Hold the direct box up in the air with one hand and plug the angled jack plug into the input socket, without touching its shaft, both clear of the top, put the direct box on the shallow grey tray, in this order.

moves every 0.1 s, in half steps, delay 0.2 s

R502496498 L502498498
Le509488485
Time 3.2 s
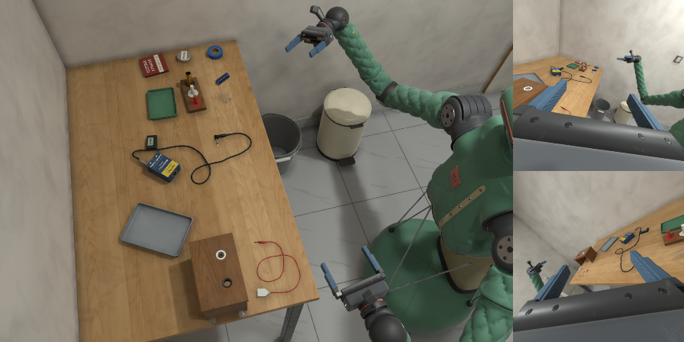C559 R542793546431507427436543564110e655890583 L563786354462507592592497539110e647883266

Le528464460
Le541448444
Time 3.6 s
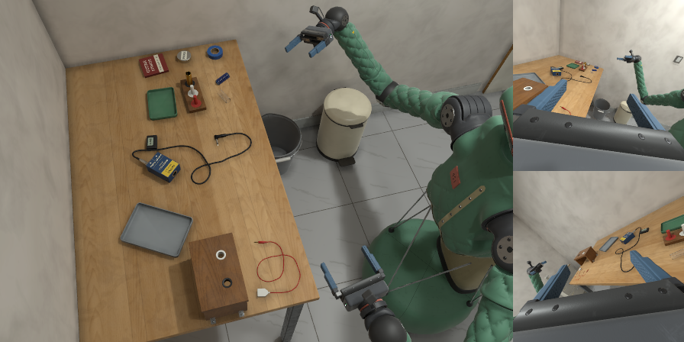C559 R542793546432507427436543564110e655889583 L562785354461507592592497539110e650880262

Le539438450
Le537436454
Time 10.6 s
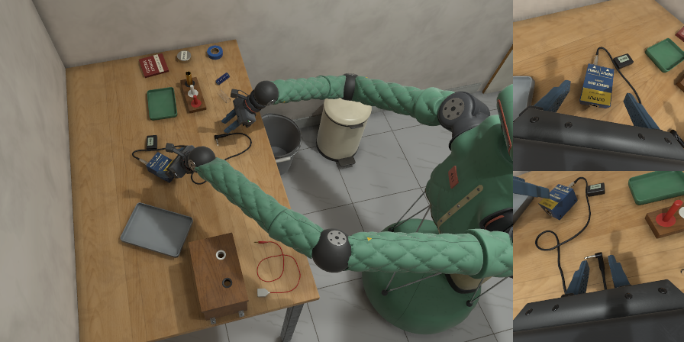C559 R476848505430569483477500597036e607869575 L428842460437568538551500586098e560788358

hold
R502494496 L504494496
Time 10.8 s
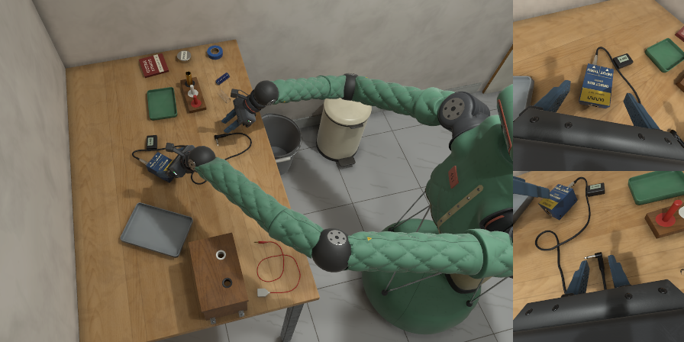C559 R476848505430569483477500597036e607869575 L428843461437568538551500586098e560788358

R504492494 L506492494
hold
hold
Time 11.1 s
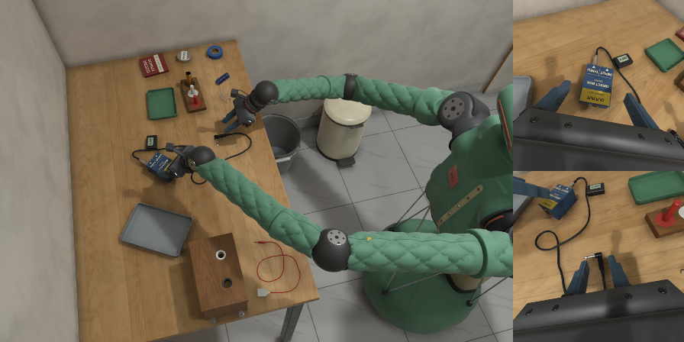C559 R476849505430569483477500597036e607869575 L428843461437568537551500586098e560788358

hold
R496508498 L498504502
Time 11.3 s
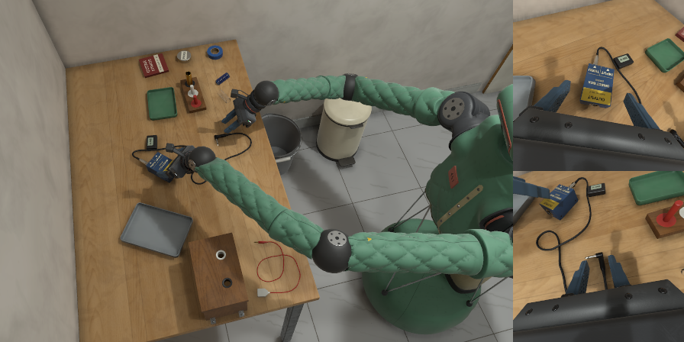C559 R476848504430569483477500597036e607869575 L428842460437568537551500586098e560788358

R490520497 L492516506
R484536495 L485530513
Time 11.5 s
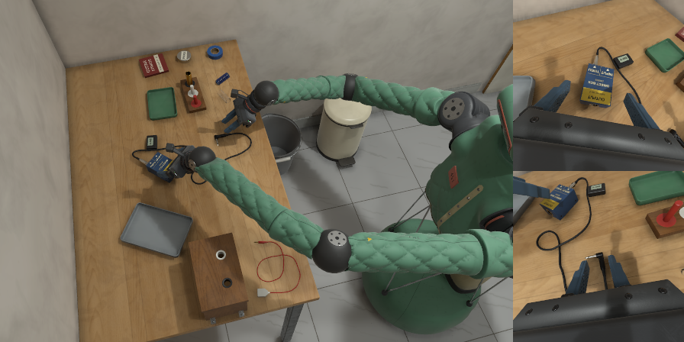C559 R476848504430569483477500597036e607869575 L428842460437568537551500586098e560788358

R480544495 L479540515
R482542495 L479542515
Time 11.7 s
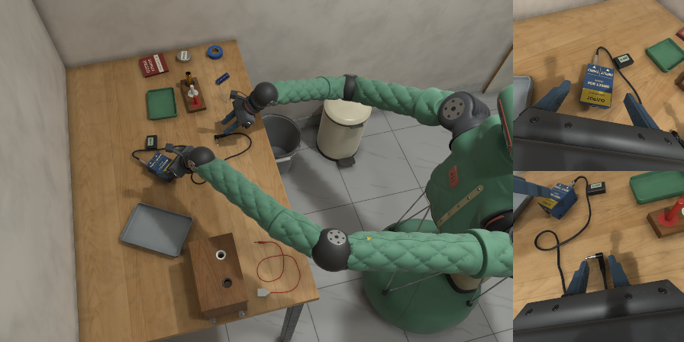C559 R475850504430569483477500597036e607869574 L427844461437568538551500586098e560790360

R488530497 L481538513
R494516496 L483532511
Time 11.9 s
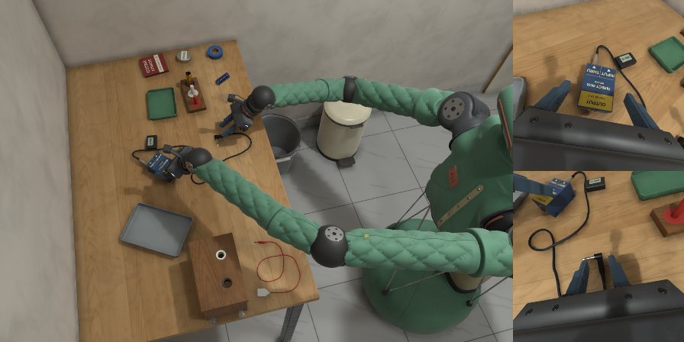C559 R473854504430569483477500597036e607871573 L425847462437568537551500586098e559794365

R498506496 L484528509
L490522507
